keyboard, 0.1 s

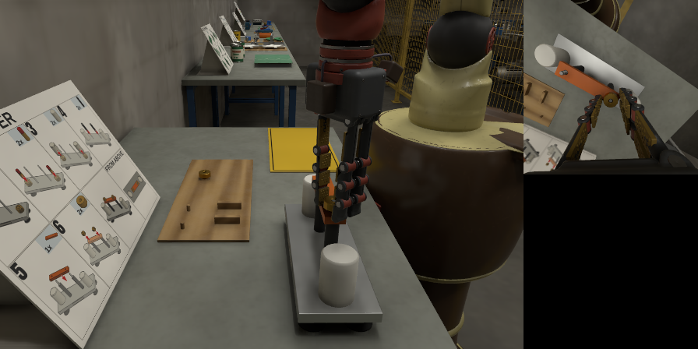R 101 252 488, 0 100 0, 56 0 -83, 37. Camera 410, 0 41 91, 100 0 0

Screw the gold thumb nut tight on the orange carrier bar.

> q13
